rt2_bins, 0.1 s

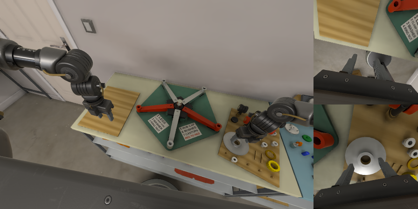R 453 -403 57, 0 0 -100, 13 -99 0, 72. L 400 310 203, 0 1 -100, -12 -99 0, 51. Base. Head 9 52. Camera 124 12 710, 61 10 -79, 16 -99 0

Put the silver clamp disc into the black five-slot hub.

0 128 128 122 128 128 128 88 128 128 128 128 128 128 137 128 128 128 128 128
